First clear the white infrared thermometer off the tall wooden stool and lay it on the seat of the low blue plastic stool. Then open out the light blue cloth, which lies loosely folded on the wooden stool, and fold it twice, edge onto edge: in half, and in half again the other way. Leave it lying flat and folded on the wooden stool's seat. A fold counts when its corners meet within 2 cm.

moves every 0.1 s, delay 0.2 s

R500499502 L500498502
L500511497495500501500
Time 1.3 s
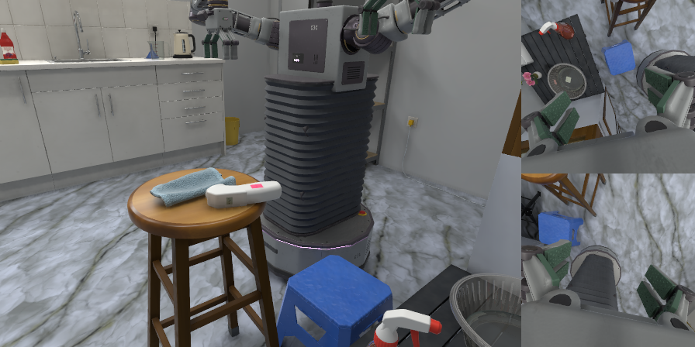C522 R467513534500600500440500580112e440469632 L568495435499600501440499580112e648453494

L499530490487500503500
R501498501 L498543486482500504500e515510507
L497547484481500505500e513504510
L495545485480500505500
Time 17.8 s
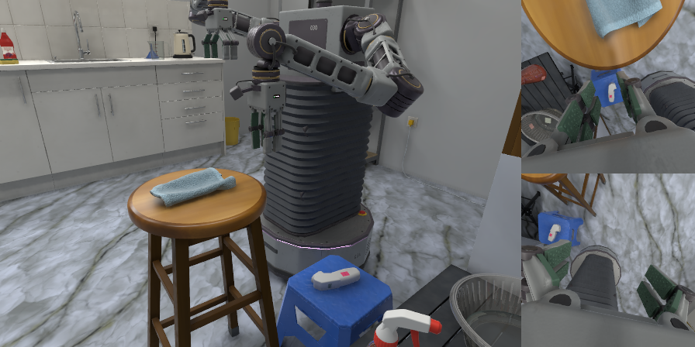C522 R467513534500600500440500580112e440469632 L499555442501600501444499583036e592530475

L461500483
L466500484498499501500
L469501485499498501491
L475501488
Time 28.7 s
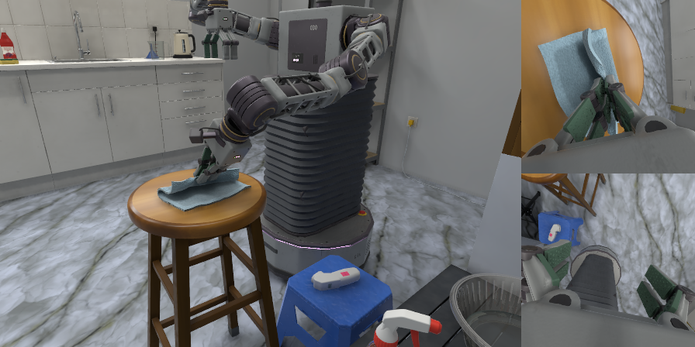C522 R467513534500600500440500580112e440469632 L467568426453577543450437559004e557519482

L508499499502497499500
L513501495503495498532
L511500496
hold
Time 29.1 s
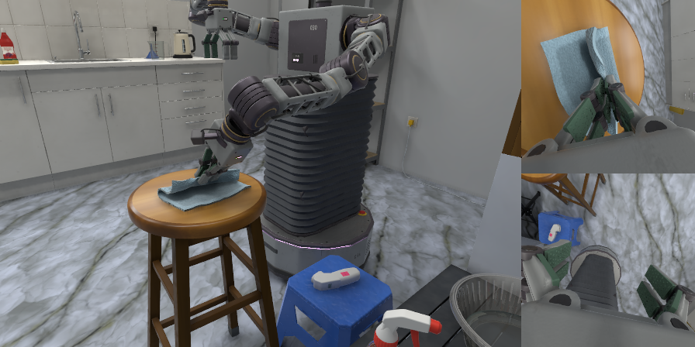C522 R467513534500600500440500580112e440469632 L468569425453577543448437557004e557519481

L501497504500500500500
hold
hold
L503495502
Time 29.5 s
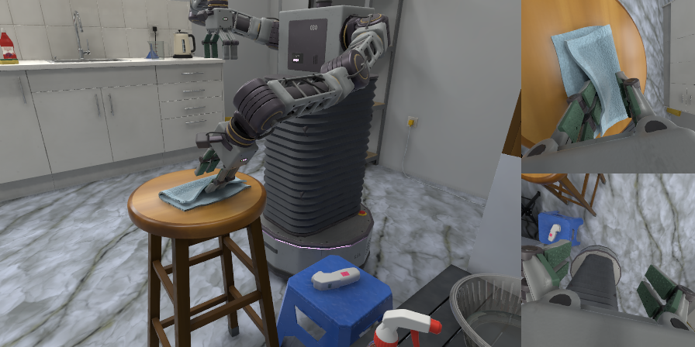C522 R467513534500600500440500580112e440469632 L470569424453577543446436555036e558519481

L507481498
L511467495500501500500
L508469497497505500500
L503481501495510500503
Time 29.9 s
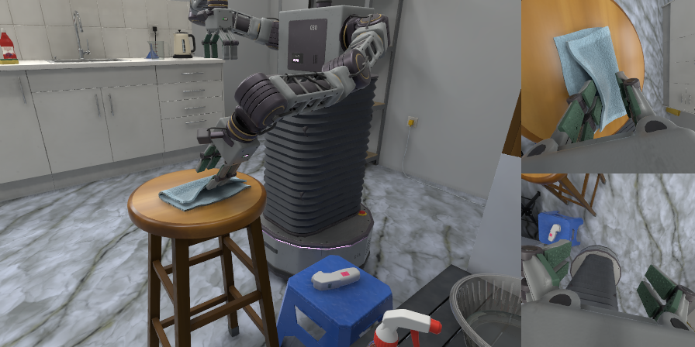C522 R467513534500600500440500580112e440469632 L472563422453577543447436555036e559517480

L500491504494512500500
L501493505495510500500e479465505
L503497506497506500500e485478504
L503496505e493490502
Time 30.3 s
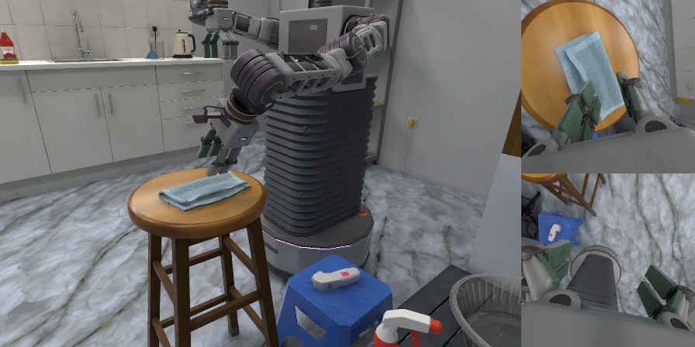C522 R467513534500600500440500580112e440469632 L472558422459580544455440566039e555508480

hold
hold
hold
hold
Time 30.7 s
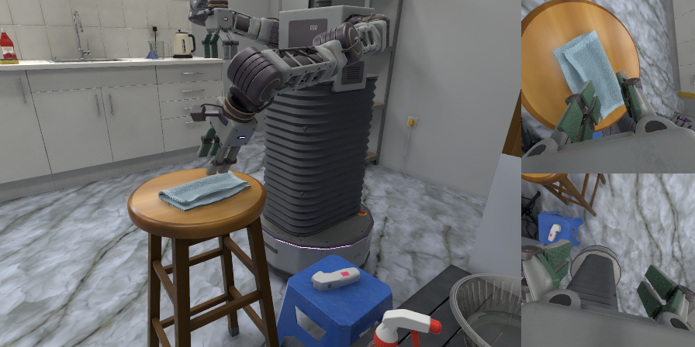C522 R467513534500600500440500580112e440469632 L472558422460580544457441569039e551502481

L502500504497499497508e504516500
L502502504495498494500
L503503505494498493500
L502503505493498493496
L501505505491498491500
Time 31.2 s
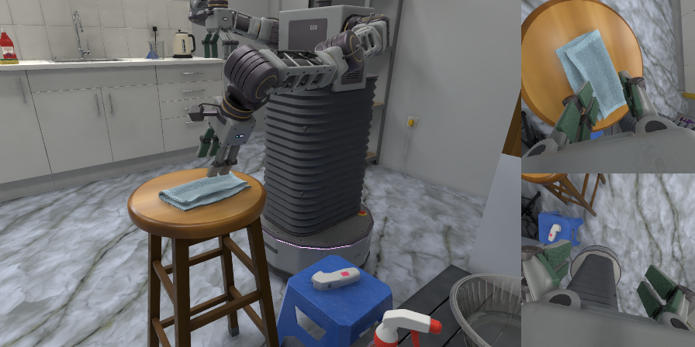C522 R467513534500600500440500580112e440469632 L472559422463584540454446570047e553508480

L500506504489497489494
L500507504488497488500
L500507503488497488496
L501507502488497488500
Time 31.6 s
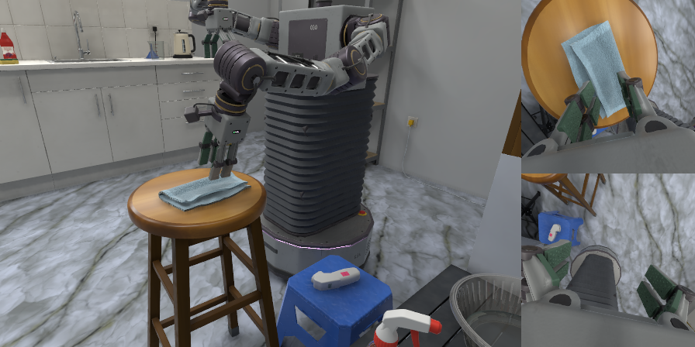C522 R467513534500600500440500580112e440469632 L472562423474592528445462574039e556517481

L501506502488497488495
L501506502488497487500
L500507502490497489500
L500511503494498494500
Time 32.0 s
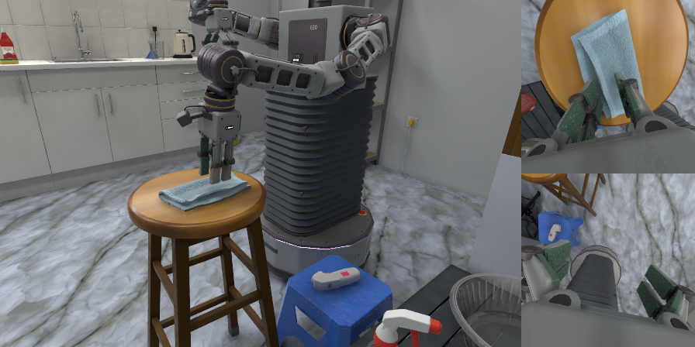C522 R467513534500600500440500580112e440469632 L472566423492599507436489576030e554520483

L501514503
L501516502499500499500
L501514502
L501508503
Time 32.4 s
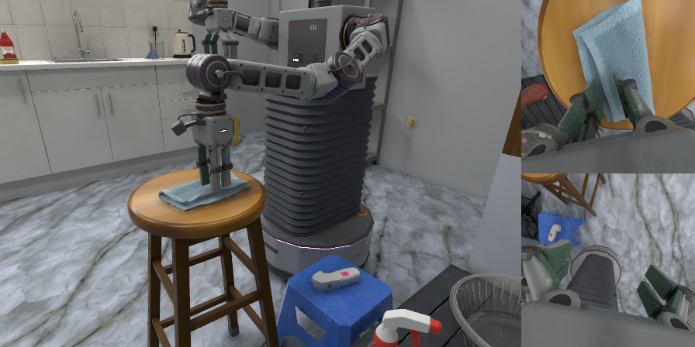C522 R467513534500600500440500580112e440469632 L472571423500600500434500575030e553521485

hold
hold
hold
L501500502
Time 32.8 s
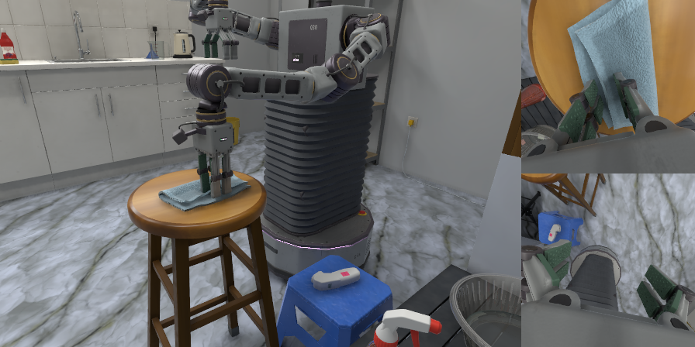C522 R467513534500600500440500580112e440469632 L472575423500600499434501575030e552522485

hold
L501499502
L501498502500500500490
L501499502500500500490
L501499502500500500490
L501499502500500500490
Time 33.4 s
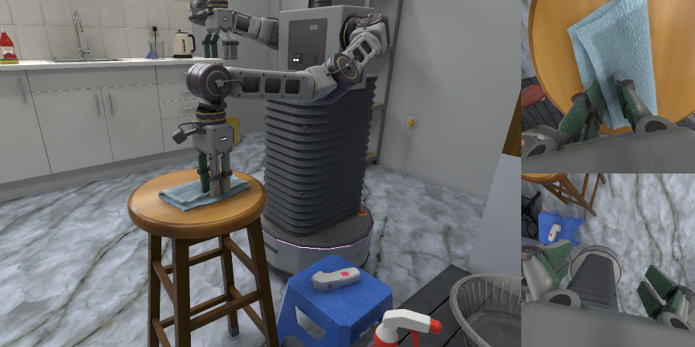C522 R467513534500600500440500580112e440469632 L472575423500600499434501575021e552522485

L502499502500500500491
L502498502500500500495
L501498502500500500495
hold
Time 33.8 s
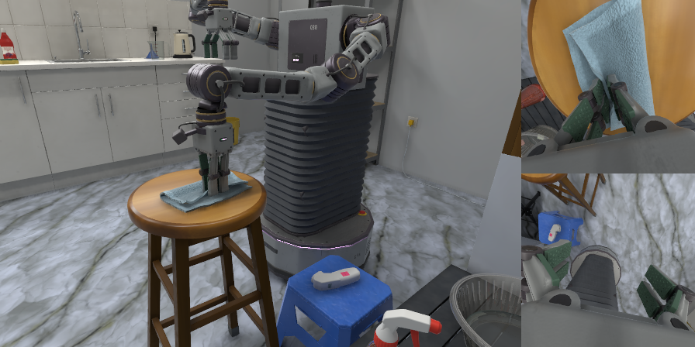C522 R467513534500600500440500580112e440469632 L472575423500600500434500575008e552522485

L501499502
hold
L501499502500500500490
hold
hold
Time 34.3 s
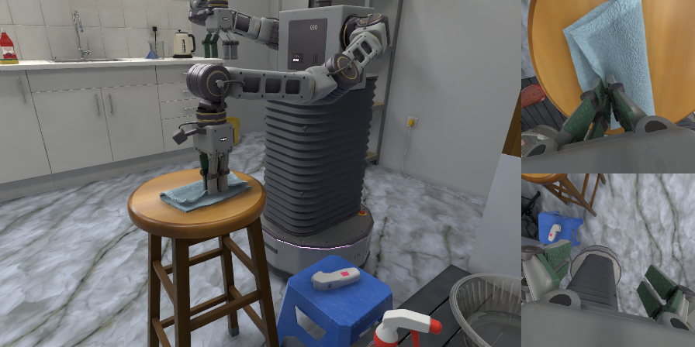C522 R467513534500600500440500580112e440469632 L472575423500600500434500575004e552522485

L502495501
L502490501
L502490501
L501493501
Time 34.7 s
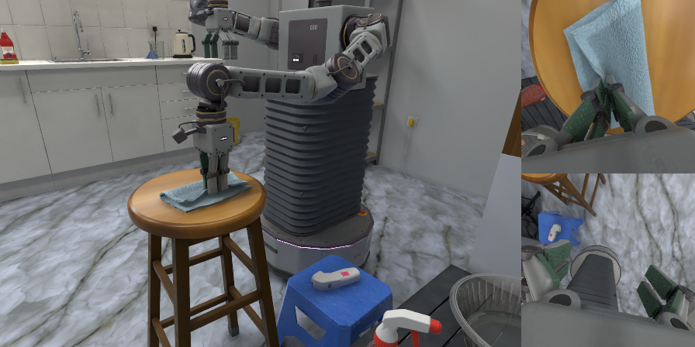C522 R467513534500600500440500580112e440469632 L472573423500600500434500575003e552521485

hold
L501498502
hold
L504499498500499500500
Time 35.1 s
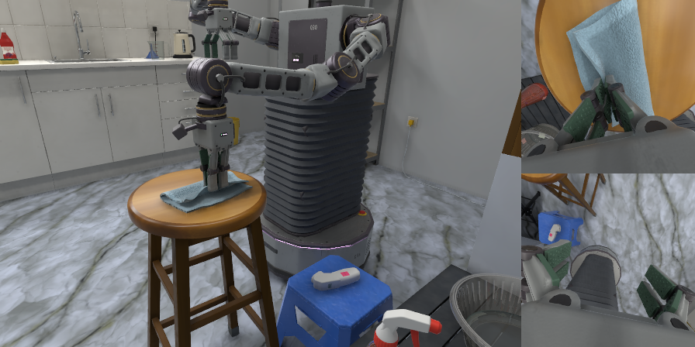C522 R467513534500600500440500580112e440469632 L472572423500600500434500575003e552521485

L508499494500498500530
L508499494499498500500
hold
hold
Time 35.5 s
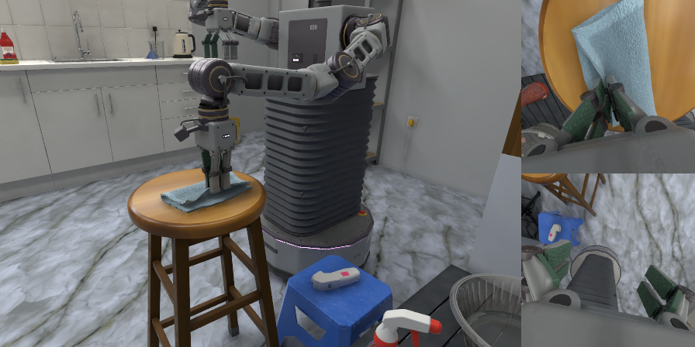C522 R467513534500600500440500580112e440469632 L474573421500600500432500574008e553520485

L501497502500500500500
L500486503
L499469504500500500506
L496467504500495500500
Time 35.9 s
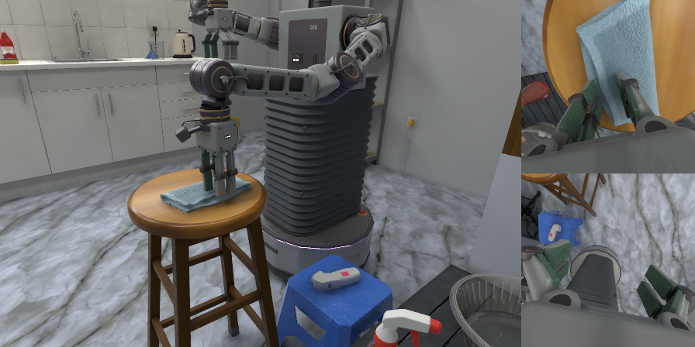C522 R467513534500600500440500580112e440469632 L474572420501600500432501573034e553521484

L494476506500489500510
L491487508500486500500
L490491508500484500507
L489491508500484500500
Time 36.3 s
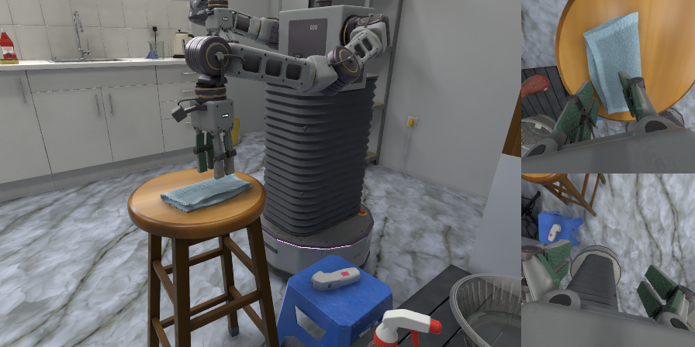C522 R467513534500600500440500580112e440469632 L472562422501600500425501566046e552517484

L490492509499484500500
L493493507499476500500
L497496504500465500500
L500498502500459500500
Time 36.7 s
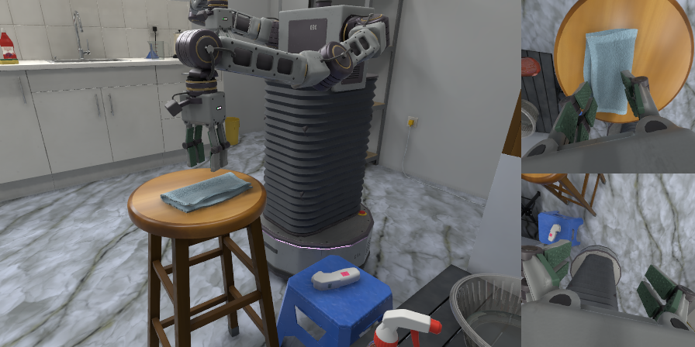C522 R467513534500600500440500580112e440469632 L467559424501600499411501545052e547514486

L501499503499458500500
L502498503499457500500
L502498502499457500500
L501498502499456500500
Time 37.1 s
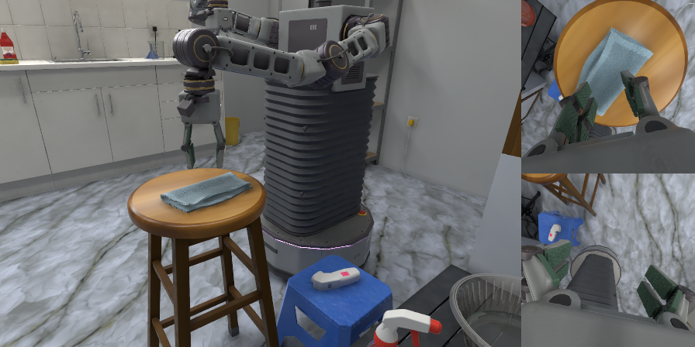C522 R467513534500600500440500580112e440469632 L467559425501600500401501487052e545513487

L501498502499462500500
L501498503500478500500
L502498503500493500500
hold
